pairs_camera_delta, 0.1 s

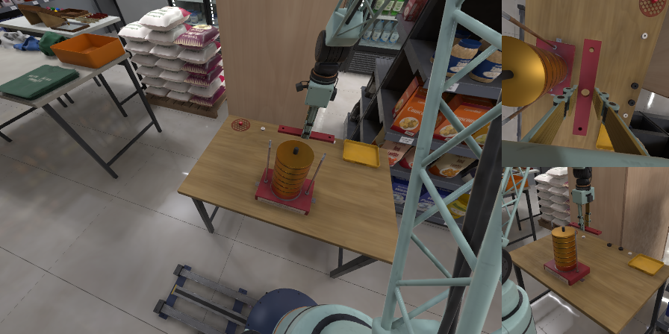R 251 -165 843, 1 60 80, 29 -77 57, 39. Base. Camera 854, 0 -62 -79

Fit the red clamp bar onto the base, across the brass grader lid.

position x=-18 y=+2 z=-56 rotation rx=-1.1 ry=+0.1 rz=+0.9 grip=-3 | base forward=+0 left=+0 turn_left=+0.0
